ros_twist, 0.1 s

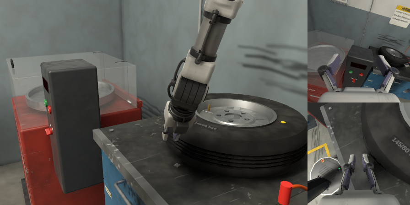R 420 -443 123, 51 31 -80, 40 -91 -9, 19. L 582 329 401, 77 -63 -7, -61 -77 19, 96. Camera -299 -595 471, 91 26 -32, 27 -96 0

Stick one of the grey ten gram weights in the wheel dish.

right_twist: {linear: {x: -0.029, y: -0.010, z: -0.103}, angular: {x: -0.16, y: -0.12, z: -0.96}}
right_gripper: {position: 0.026}
left_twist: {linear: {x: 0.000, y: -0.001, z: 0.000}, angular: {x: 0.00, y: 0.00, z: 0.00}}
left_gripper: {position: 0.096}
